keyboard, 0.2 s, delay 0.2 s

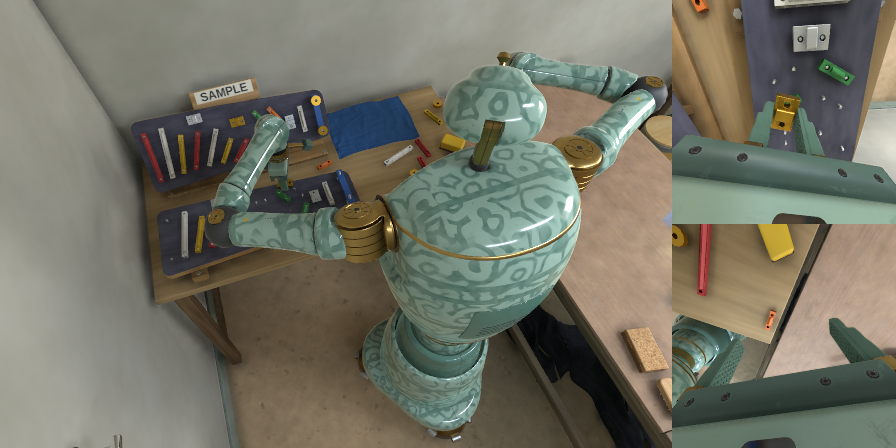R 435 944 937, -1 100 1, 60 0 80, 110. L -200 998 798, 1 100 0, 2 0 -100, 27. Base. Camera 1120, -4 84 54, 100 5 0

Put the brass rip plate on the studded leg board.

L> a26 f7 s7 q6 x27
